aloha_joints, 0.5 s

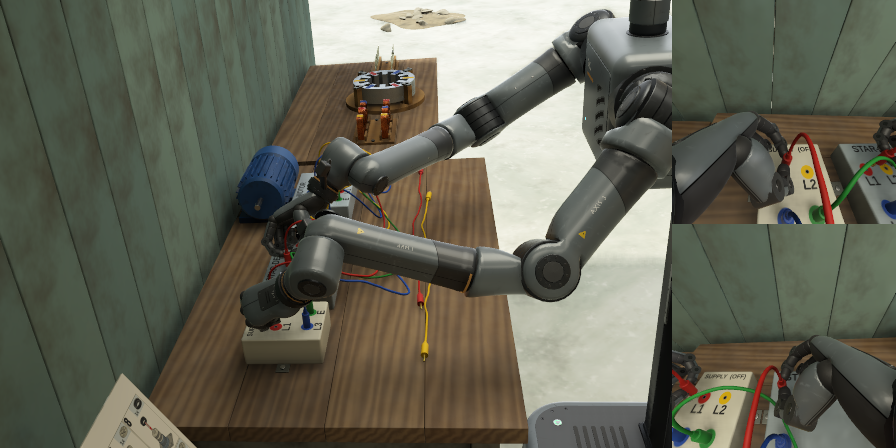R joints 58 6 -50 61 28 -51 89, 713 158 101, 4 65 -76, 97 -22 -13, 1, tips 17 34 108, 25 56 110, 6 46 62, -14 43 55. L joints 34 31 2 73 54 -69 27, 712 315 91, 3 -64 -77, -97 -22 14, 1, tips 16 -33 108, 25 -55 110, 6 -45 63, -14 -43 56. Torso joints 648. Base. Camera 405 1353 814, 15 -87 -47, -99 -12 -10
[0.586, 0.542, 0.037, 1.269, 0.934, -1.211, 0.476, 0.01, 0.016, -0.033, 0.108, 0.025, -0.055, 0.110, 0.006, -0.045, 0.063, -0.014, -0.043, 0.056, 1.009, 0.103, -0.868, 1.068, 0.487, -0.888, 1.555, 0.01, 0.017, 0.034, 0.108, 0.025, 0.056, 0.110, 0.006, 0.046, 0.062, -0.014, 0.043, 0.055, 0.648, 0.000, 0.000, 0.000]

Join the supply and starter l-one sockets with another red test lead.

[0.584, 0.539, 0.035, 1.268, 0.932, -1.207, 0.475, 0.00, 0.021, -0.046, 0.101, 0.024, -0.043, 0.102, 0.006, -0.045, 0.063, -0.014, -0.043, 0.056, 1.008, 0.099, -0.869, 1.060, 0.485, -0.882, 1.554, 0.01, 0.019, 0.047, 0.102, 0.024, 0.043, 0.102, 0.006, 0.046, 0.062, -0.014, 0.044, 0.056, 0.648, 0.000, 0.000, 0.000]
